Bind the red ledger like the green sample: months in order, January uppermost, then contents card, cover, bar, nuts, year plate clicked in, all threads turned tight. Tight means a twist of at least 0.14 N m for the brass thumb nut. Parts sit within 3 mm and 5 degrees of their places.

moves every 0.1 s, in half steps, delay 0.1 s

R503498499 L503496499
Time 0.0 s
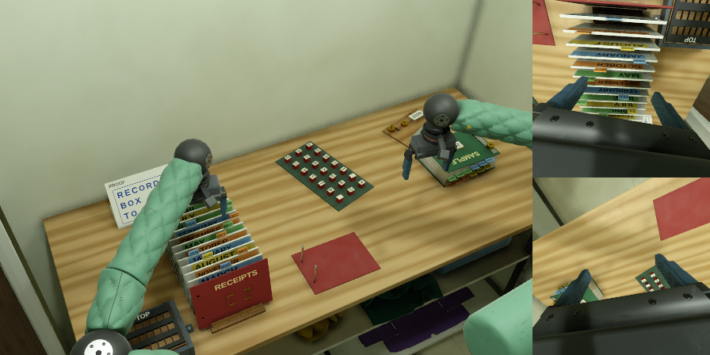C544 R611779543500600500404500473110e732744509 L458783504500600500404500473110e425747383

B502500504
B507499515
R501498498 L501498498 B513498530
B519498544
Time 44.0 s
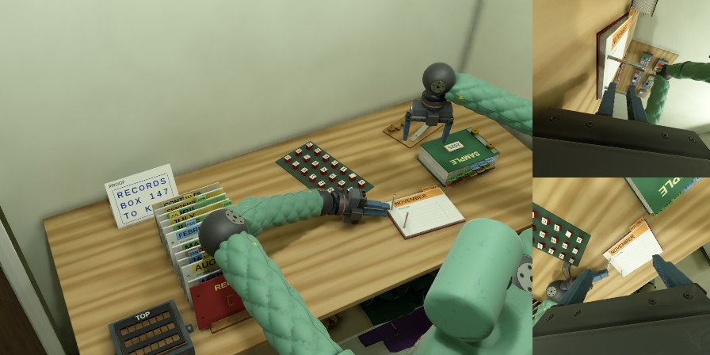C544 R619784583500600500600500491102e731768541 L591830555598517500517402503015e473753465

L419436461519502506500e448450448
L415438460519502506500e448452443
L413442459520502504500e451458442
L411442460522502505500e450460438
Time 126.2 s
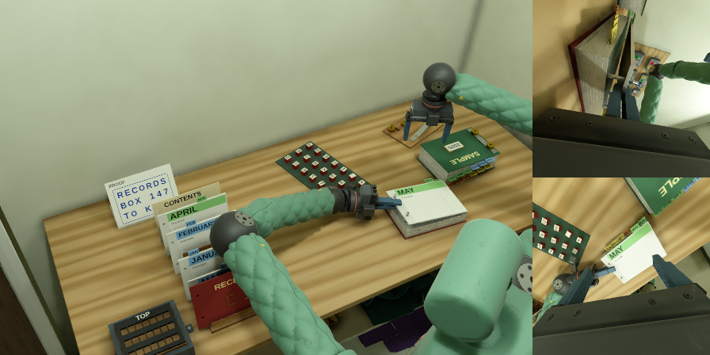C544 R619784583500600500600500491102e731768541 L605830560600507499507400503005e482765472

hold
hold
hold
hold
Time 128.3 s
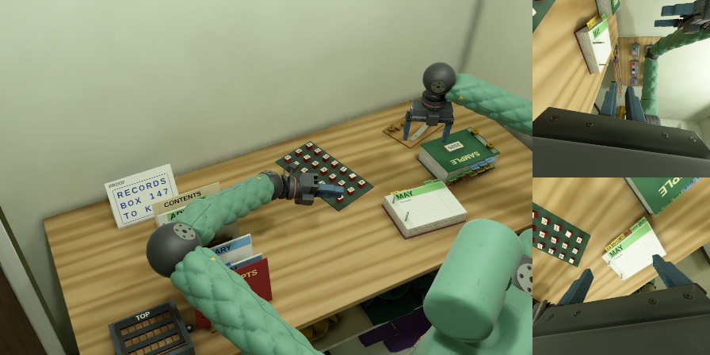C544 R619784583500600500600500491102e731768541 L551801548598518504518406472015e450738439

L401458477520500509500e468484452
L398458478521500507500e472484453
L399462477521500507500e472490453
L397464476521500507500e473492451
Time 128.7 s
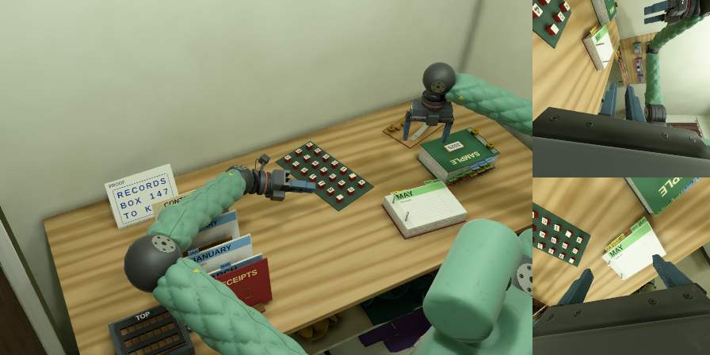C544 R619784583500600500600500491102e731768541 L529794543597522508523412458015e443733426

L395464477521500507500e474496454
L396468478520500509500e477500458
L397468476522500509500e477502458
L393470476523500508500e478506456
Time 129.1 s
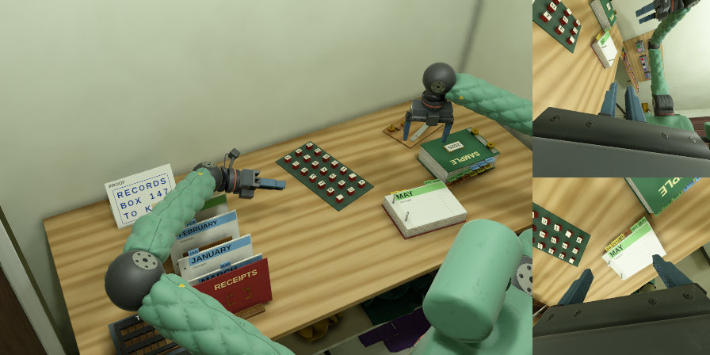C544 R619784583500600500600500491102e731768540 L507787539596526512528421445015e437730413

L395472477523500508500e479512463
L393478476522500509500e480516465
L393478476522500509500e482514466
L391484475523498508500e483518473
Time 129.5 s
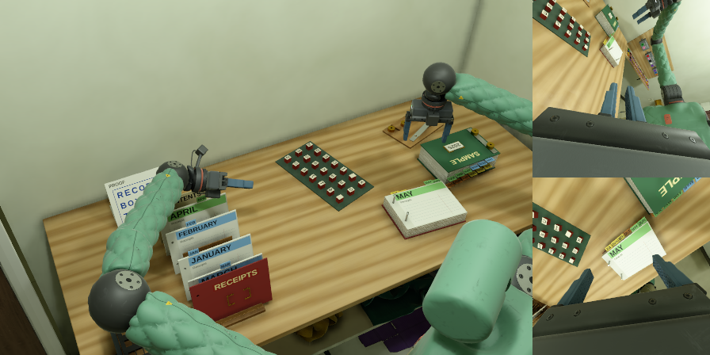C544 R619784583500600500600500491102e731768540 L484782535594530517533433433015e432731402

L393486476523500508500e484522476
L393490476523500508500e485526479
L391494475523500508500e486530483
L391502475522498509500e486532487
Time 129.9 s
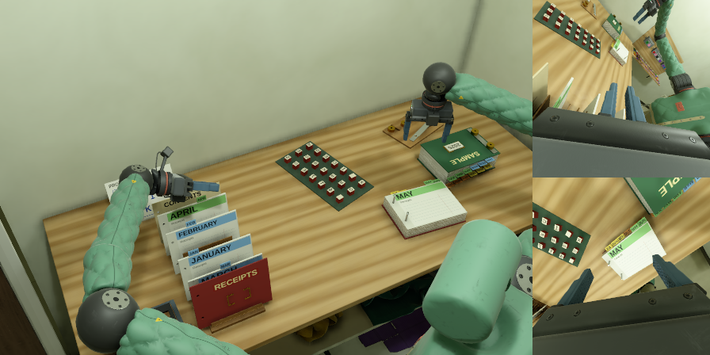C544 R619784583500600500600500491102e731768540 L461781530592532522537448423015e428735394

L395506477522498509500e488534493
L395514477523500508500e489540500
L397526476521500507500e489548506
L401538477520500509500e490552509
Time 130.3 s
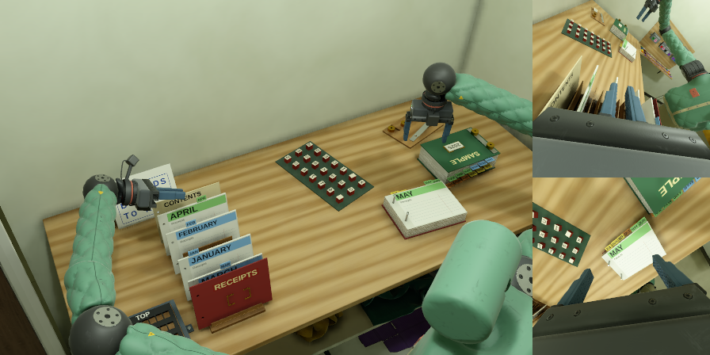C544 R619784583500600500600500491102e731768540 L439784526590533528540463416015e425741390

L409552479518500508500e492556514
L419568481517498505500e493558521
L435580485514498504500
L453592489511500505500
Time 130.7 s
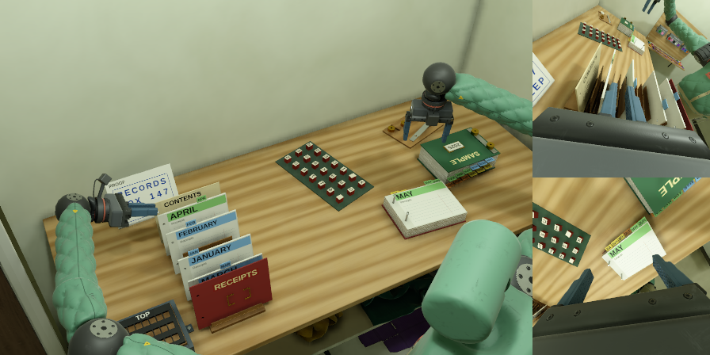C544 R619784583500600500600500491102e731768540 L421799522588533533542475413015e423752390

L469590491507500503500
L482572492504500502500e503550529
L488552493
L497522497502500501500
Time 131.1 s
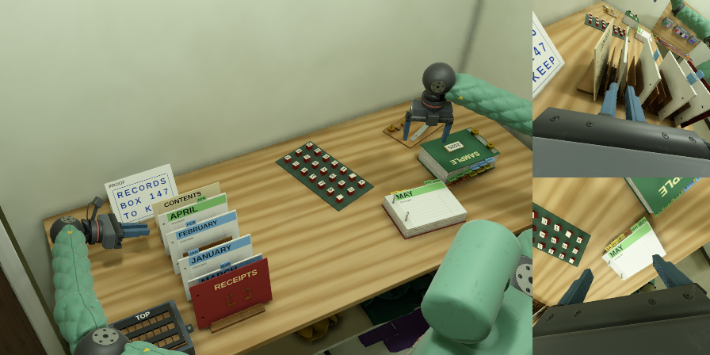C544 R619784583500600500600500491102e732768540 L416815521588533534542478412015e422761392

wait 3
L499498497
hold
L503498499
L520504504
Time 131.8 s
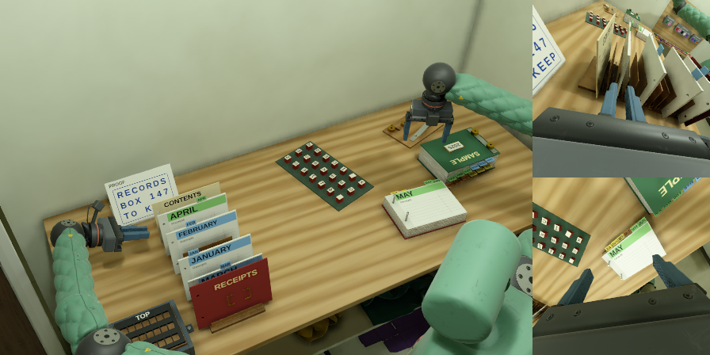C544 R619784583500600500600500491102e732768540 L416816521588533534542479412015e422762393

L538512512
L548516516
L548514516e506508527
L537510511e507506520
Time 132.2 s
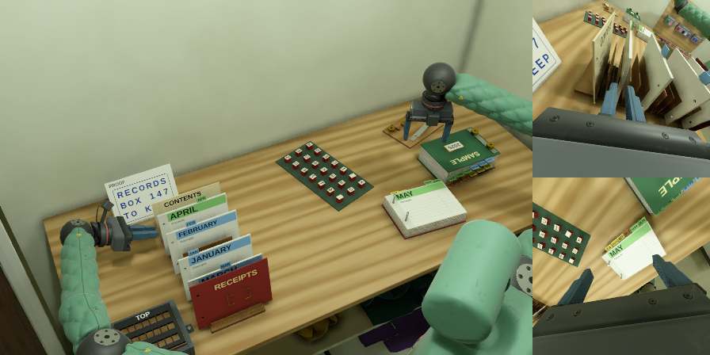C544 R619784583500600500600500491102e732768540 L424819525588533534542479412015e422762393

L525506506
L514504502
L507500499
L503498499
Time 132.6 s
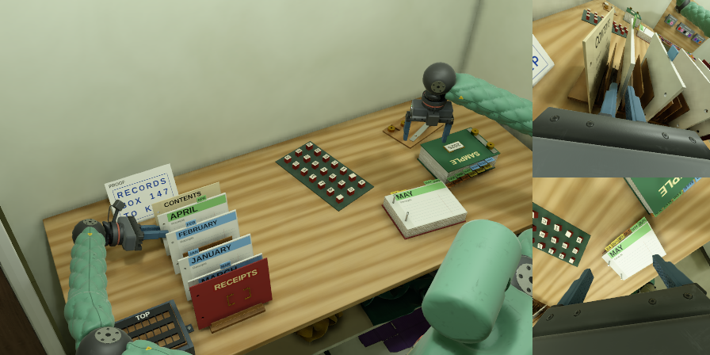C544 R619784583500600500600500491102e731768540 L429821526588533534542479412015e422762393

hold
L501496498500500500485
hold
hold
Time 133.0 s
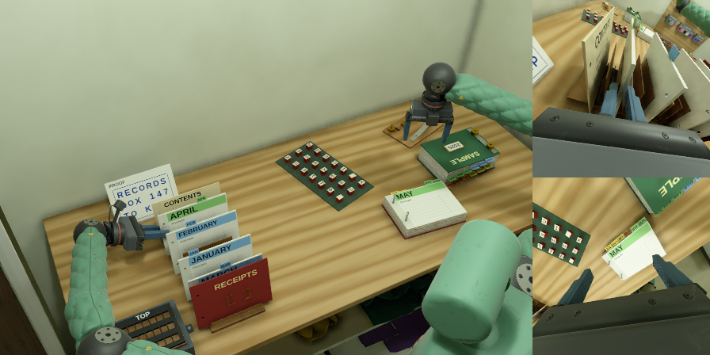C544 R619784583500600500600500491102e732768540 L429821526588533534542479412015e422762394

hold
hold
hold
hold
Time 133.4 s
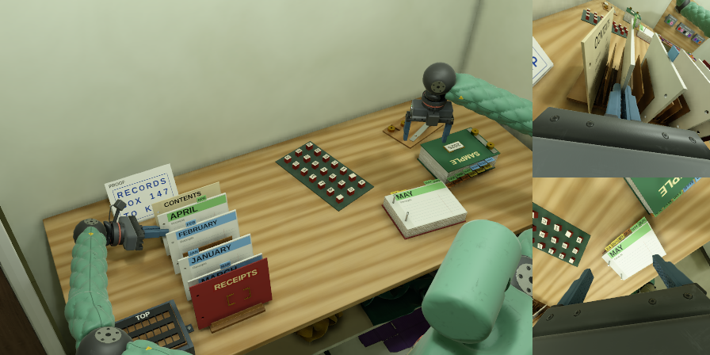C544 R619784583500600500600500491102e732768540 L429821526588533534542479412005e422762394

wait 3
L498474499
L497448503
L495418507e508470521
L495402511e511464524
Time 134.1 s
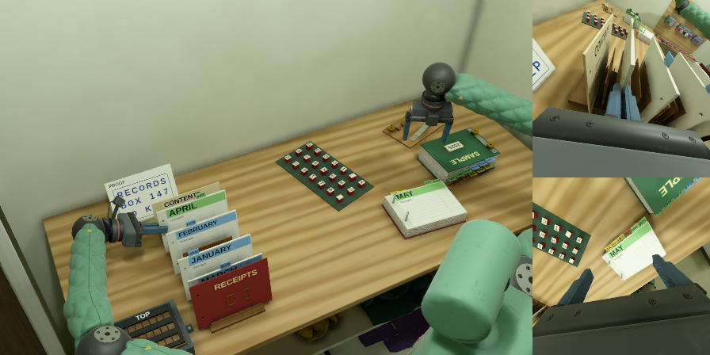C544 R619784583500600500600500491102e732768540 L428814527588534534542479412005e423758394

L494386515e512464527
L492386514e513466530
L490388513e516464533
L494392515
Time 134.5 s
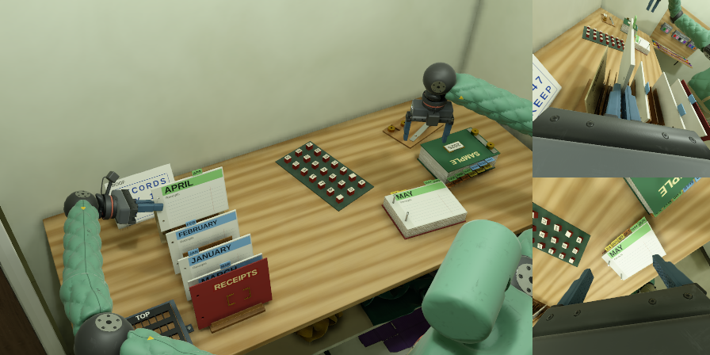C544 R619784583500600500600500491102e732768540 L427791531588534534542479412005e425747396

L507408514499500497500
L525428513495500496500
L556460511489500495500e513480525
L582486511483500493500e512482523
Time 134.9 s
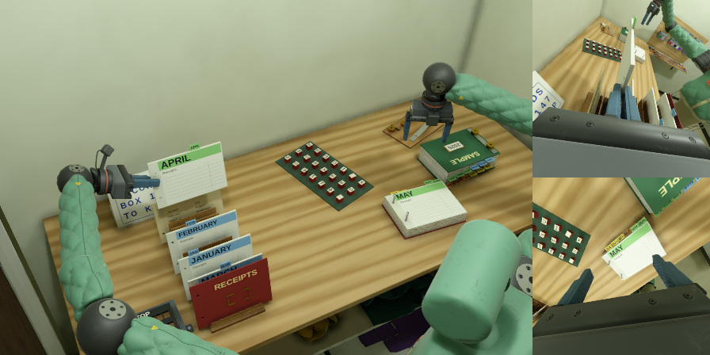C544 R619784583500600500600500491102e731768540 L430774534588533533542476412005e427740398

L601498513480500491500e512484527
L606502510478502491500e514486528
L613504511477502492500e515488532
L610504512478500491500e516490535
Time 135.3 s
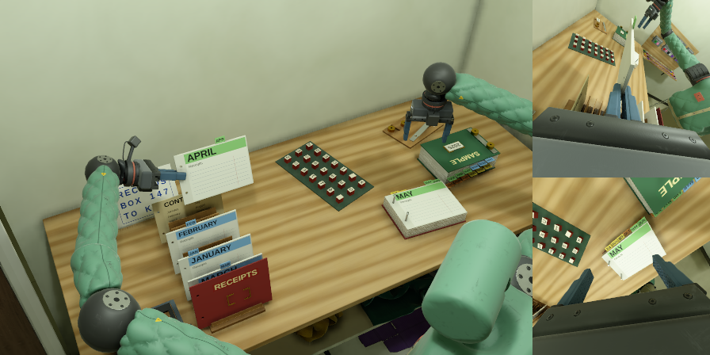C544 R619784583500600500600500491102e731768540 L451775537590533527540460417005e429735400

L607508513478500491500e518492540
L608512511478500491500e519494543
L608514511479500493500
L608518511479500493500
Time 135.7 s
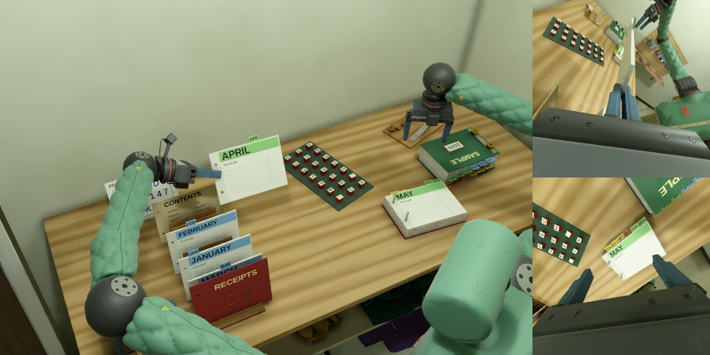C544 R619784583500600500600500491102e731768540 L475777541592532522537445425005e433731405

L609520514478502491500e523506558
L607524513478502491500e526504561
L603526513480500491500e526508561
L606530510480500491500e526514561
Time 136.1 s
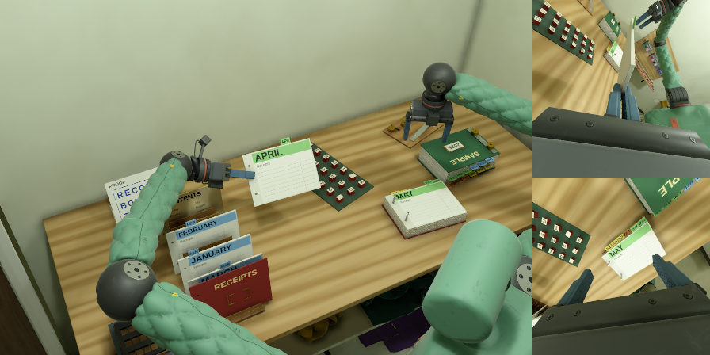C544 R619784583500600500600500491102e731768540 L497783544594530516533432435005e437730414

L606532510478500491500e529518565
L604532512479500493500e530520567
L606534512479500493500e534520569
L602534511480500491500e534526569
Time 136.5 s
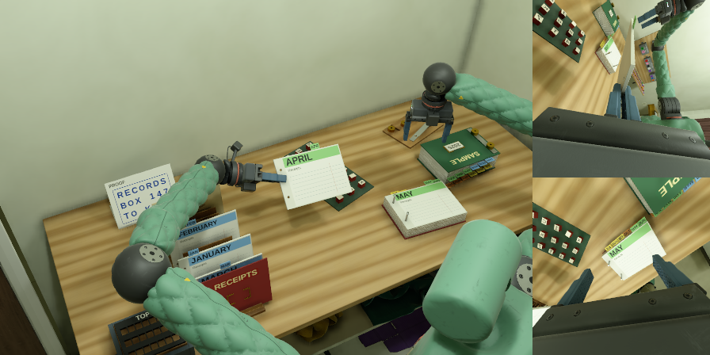C544 R619784583500600500600500491102e731768540 L520790547595528511530421447005e443731425

L601536513478500491500e537532572
L604536512478502491500e540534574
L604534512480500491500e541536572
L601534513480500491500e543538568
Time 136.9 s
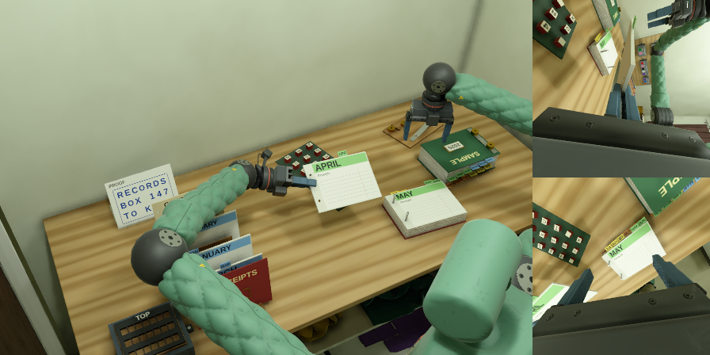C544 R619784583500600500600500491102e731768541 L542799551597523507524411461005e450736438

L599534512480500491500e546538570
L606534512480500491500
L605534514479500493500
L603534513479500493500
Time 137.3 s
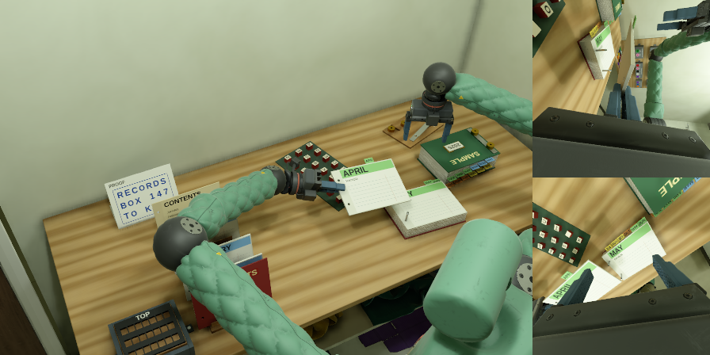C544 R619784583500600500600500491102e731768541 L564807554598519503519405475005e459742451

L604534512480500491500e561544567
L602532511480500491500e563546566
L603532513480500491500e566552565
L595530512480500491500
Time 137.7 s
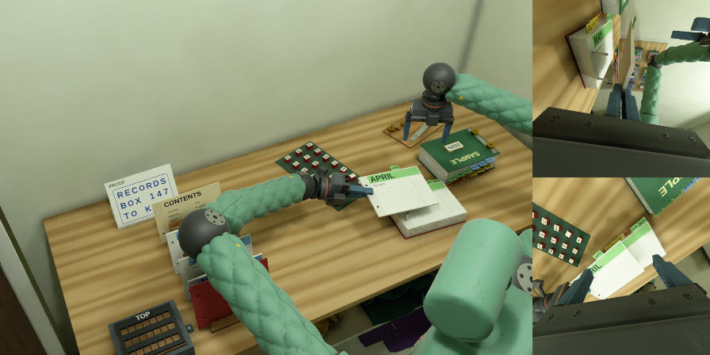C544 R619784583500600500600500491102e731768541 L586815557599514500514402490005e471750463

L581526508483500493500
L562518507487500495500
L542510503491500496500
L528504501
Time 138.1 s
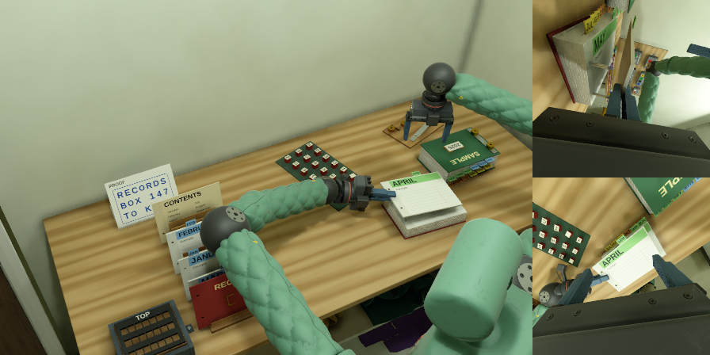C544 R619784583500600500600500491102e731768541 L602820560599510499510401502005e479757470

L513500501498500499500
L509498499
hold
L502496496
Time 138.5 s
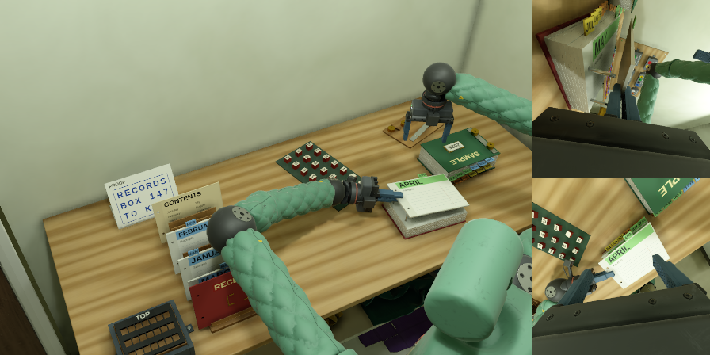C544 R619784583500600500600500491102e731768541 L605821560600510498510401504005e481758471

hold
hold
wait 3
L499508497e513516510
L501520498e515520511
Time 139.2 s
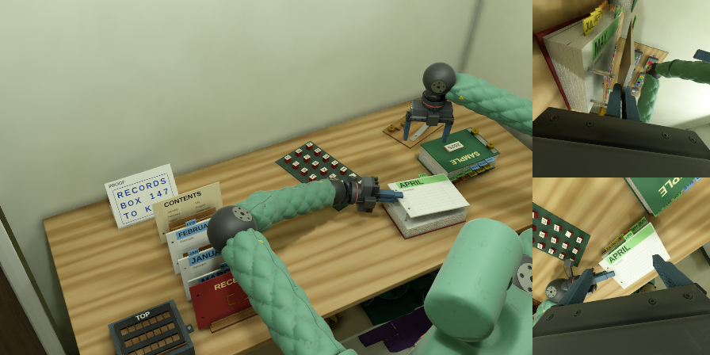C544 R619784583500600500600500491102e731768541 L605821560600510498510401504005e481758471

L503520499
L503514499
L502512496
L502510496
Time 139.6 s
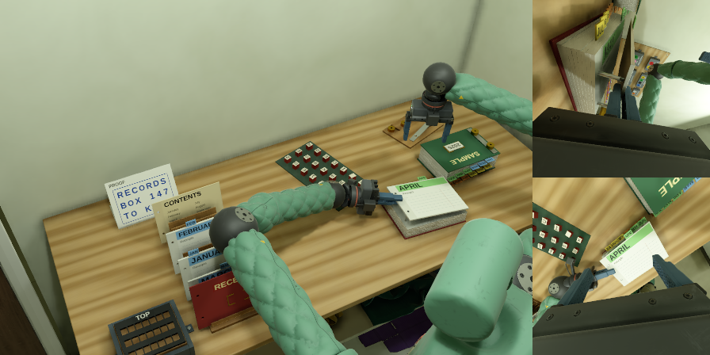C544 R619784583500600500600500491102e731768541 L605826560600510499510401504005e482760472

L502506496
hold
hold
hold
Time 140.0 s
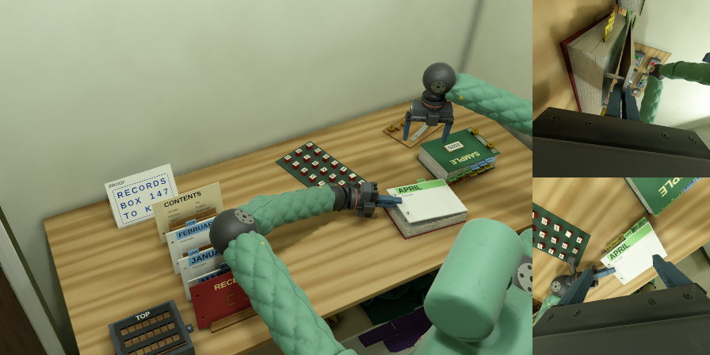C544 R619784583500600500600500491102e731768541 L605827560600510499510401504005e482761472

L499506497501500494500
L499516497501500492510
L499514497503500493505
L499502497
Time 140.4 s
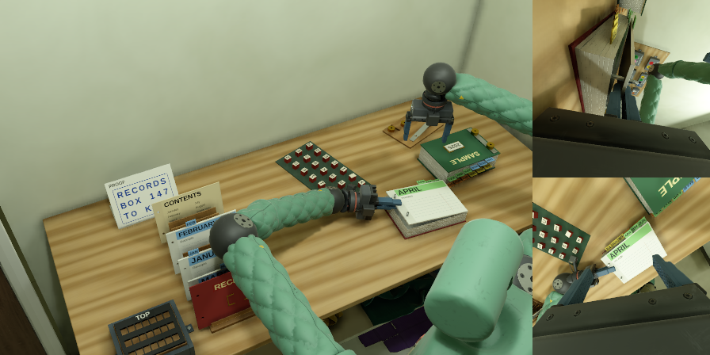C544 R619784583500600500600500491102e731768541 L605830560600506498506400503014e481767472

hold
hold
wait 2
Le518492510
Le532466516
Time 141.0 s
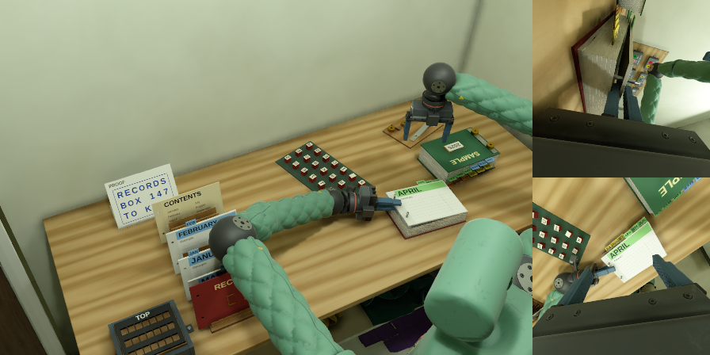C544 R619784583500600500600500491102e731768541 L605830560600505499505400502009e482766472

Le543452521
Le551452524
Le553454523
Le558454522
